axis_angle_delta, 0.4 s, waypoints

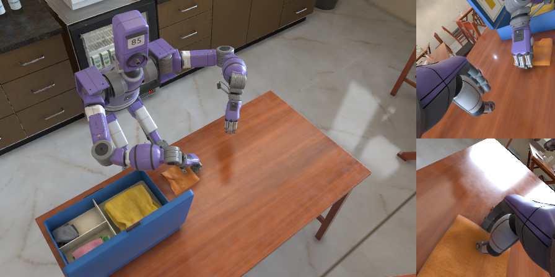R 558 11 16, 0 -4 -100, 1 100 -4, 28, tips 15 25 124, 21 69 125, 4 68 125, -13 69 121. L 565 234 173, 6 -6 -100, -70 71 -9, 22, tips 15 -28 124, 21 -65 125, 4 -66 125, -13 -66 121. Base. Camera 1401 -590 1486, -49 41 -77, 61 79 3

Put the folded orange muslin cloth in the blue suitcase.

right position: 0.0 -0.6 0.0; gripper: 1.7; thumb: 0.0 0.4 0.0; index: 0.0 -0.6 0.0; middle: 0.0 -0.8 0.0; ring: 0.0 -0.6 0.0
left position: 0.0 0.0 0.0; gripper: 2.3; thumb: 0.0 0.0 0.0; index: 0.0 0.0 0.0; middle: 0.0 -0.1 0.0; ring: 0.0 0.1 0.0
base: 0.0 0.0 0.0
